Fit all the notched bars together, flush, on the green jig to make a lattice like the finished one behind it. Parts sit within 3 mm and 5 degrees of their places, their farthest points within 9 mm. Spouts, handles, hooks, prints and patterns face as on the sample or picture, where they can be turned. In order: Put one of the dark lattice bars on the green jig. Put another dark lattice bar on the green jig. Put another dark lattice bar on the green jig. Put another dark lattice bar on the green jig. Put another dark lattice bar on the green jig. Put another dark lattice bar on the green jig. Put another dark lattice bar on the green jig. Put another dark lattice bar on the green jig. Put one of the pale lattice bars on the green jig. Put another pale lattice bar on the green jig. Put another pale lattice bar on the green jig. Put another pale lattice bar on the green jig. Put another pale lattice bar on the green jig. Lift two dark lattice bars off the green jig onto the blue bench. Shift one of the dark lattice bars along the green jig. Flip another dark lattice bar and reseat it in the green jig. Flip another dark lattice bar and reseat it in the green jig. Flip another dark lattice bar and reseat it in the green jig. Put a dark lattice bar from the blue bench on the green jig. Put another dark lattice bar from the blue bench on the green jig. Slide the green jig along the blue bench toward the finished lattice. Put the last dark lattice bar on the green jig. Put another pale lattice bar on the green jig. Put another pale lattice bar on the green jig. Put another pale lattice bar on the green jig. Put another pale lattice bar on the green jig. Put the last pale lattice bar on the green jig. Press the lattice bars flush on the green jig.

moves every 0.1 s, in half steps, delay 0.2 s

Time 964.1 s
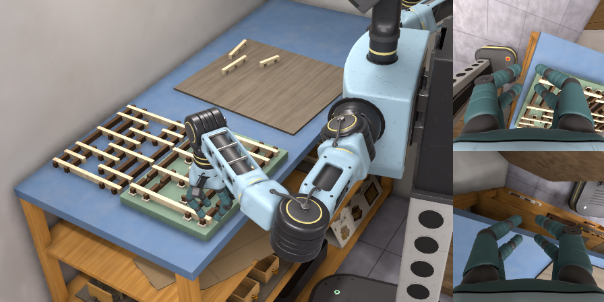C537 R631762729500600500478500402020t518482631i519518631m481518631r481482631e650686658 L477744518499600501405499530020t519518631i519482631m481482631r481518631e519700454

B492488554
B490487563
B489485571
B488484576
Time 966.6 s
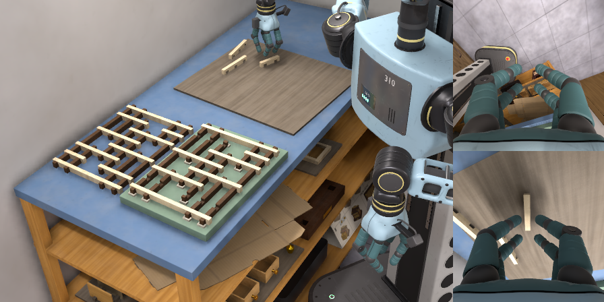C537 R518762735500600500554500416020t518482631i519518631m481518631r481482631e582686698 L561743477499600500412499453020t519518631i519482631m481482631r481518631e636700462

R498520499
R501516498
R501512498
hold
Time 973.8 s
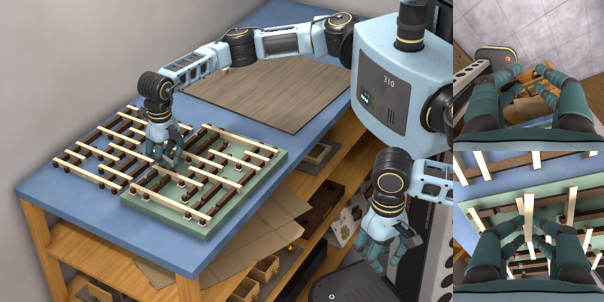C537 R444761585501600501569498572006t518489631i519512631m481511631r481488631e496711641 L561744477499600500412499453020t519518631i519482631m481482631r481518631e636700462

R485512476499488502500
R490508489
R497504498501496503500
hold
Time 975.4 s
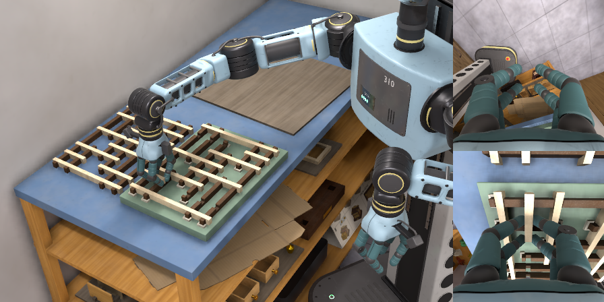C537 R440765576500600500556500583005t518490630i519511631m481510631r481489630e496711628 L561744477499600500412499453020t519518631i519482631m481482631r481518631e636700462

R502516504
R501518503
R502520501
R502518501t500517492i500472484m500472484r500527485
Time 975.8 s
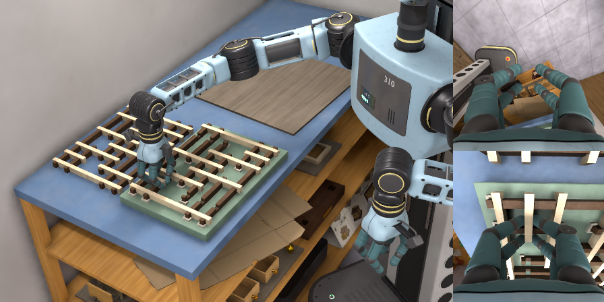C537 R440768576500600500555500583005t518490630i519511631m481510631r481489630e496712628 L561744477499600500412499453020t519518631i519482631m481482631r481518631e636700462

R501510503t500506498i500490496m500490496r500510496
R501502503t500499500i500501500m500501500r500499500
Rt500497500i500503500m500503500r500497500
Rt500495500i500505500m500505500r500495500
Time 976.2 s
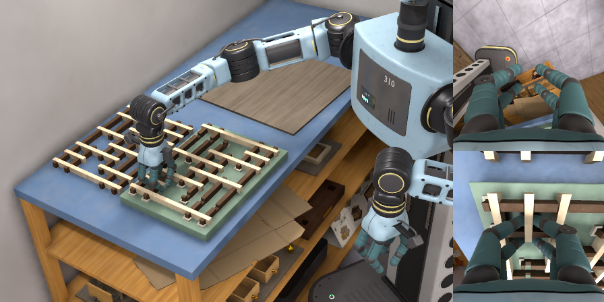C537 R440770576500600500555500583006t518489630i519511631m481510631r481488631e496713627 L561744477499600500412499453020t519518631i519482631m481482631r481518631e636700462

Rt500494500i500506500m500507500r500495500
Ri500506500m500508500r500495500
Ri500506500m500507500r500495500
Ri500505501m500506501
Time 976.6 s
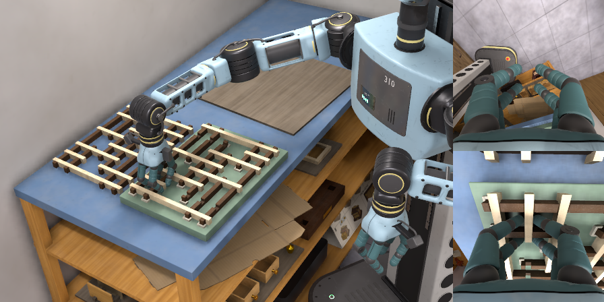C537 R440770575500600500555500583014t518485631i519515631m481514631r481484631e496713627 L561744477499600500412499453020t519518631i519482631m481482631r481518631e636700462

Rt500499501i500504501
R502492504t500501500i500499500m500499500r500502500
R502482504t500505499i500492498m500492498r500510498
R502470504t500509497i500485495m500485495r500516495
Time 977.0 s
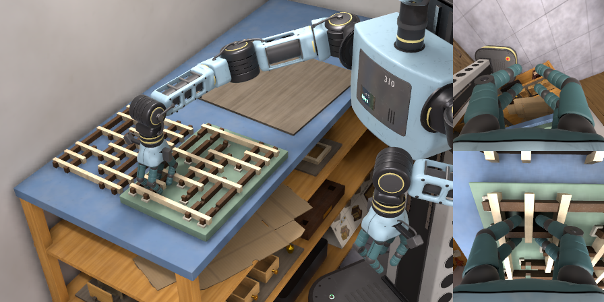C537 R440770575500600500555500583020t518482631i519519631m481519631r481480631e496713627 L561744477499600500412499453020t519518631i519482631m481482631r481518631e636700462

R505460508500502500500t500499501i500500501m500500501r500499501
R508462521500508500500t500496501i500505502
R515470540500514500500t500494501i500507502m500507502r500493502
R522484569500522500500i500504501m500504501r500496501
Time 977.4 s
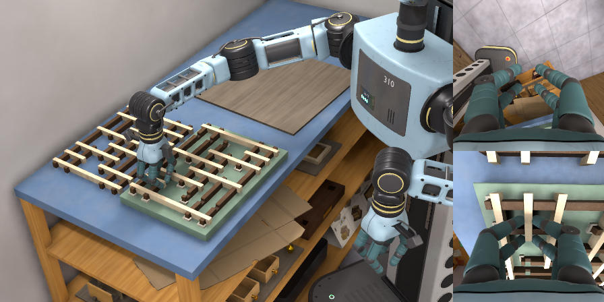C537 R440767576500600500556500583009t518487630i519513629m481513629r481488629e496712628 L561744477499600500412499453020t519518631i519482631m481482631r481518631e636700462

R531492596498530499500t500499500m500501500r500499500
R539496620498536499500
R544498635498540499500
R549500643499542497500
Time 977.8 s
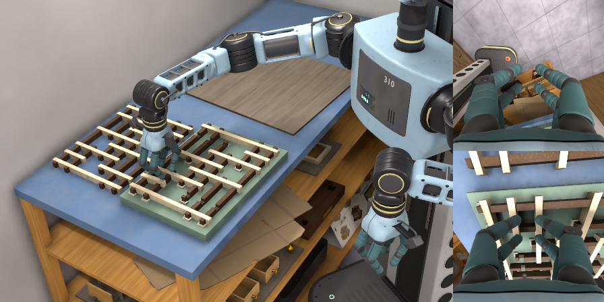C537 R442763584500600500564500577021t518481631i519518631m481518631r481481631e496712639 L561744477499600501412499453020t519518631i519482631m481482631r481518631e636700462

R551500647501544498500
R550500648501544498500
R552500649501544498500
R550500651499544497500
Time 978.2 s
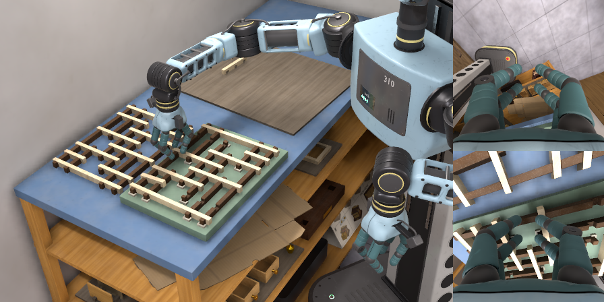C537 R449763605499600499579501562021t518482631i519518631m481518631r481482631e501712661 L561744477499600500412499453020t519518631i519482631m481482631r481518631e636700462

R550500648499544497500
R550500648499544497500
R550500648501544498500
R550498648501544498500
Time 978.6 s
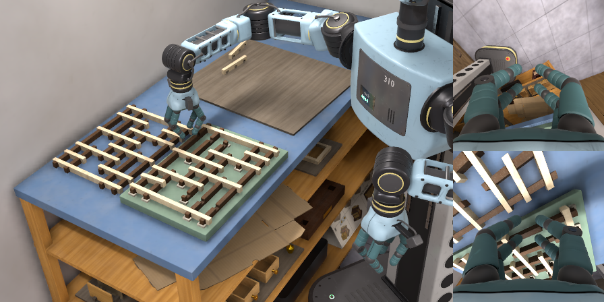C537 R457763628499600499591501541021t518482631i519518631m481518631r481482631e513709680 L561744477499600500412499453020t519518631i519482631m481482631r481518631e636700462

R550498648501546498500
R550498648501544498500
R550500648501544498500
R548498647501544498500e592456535
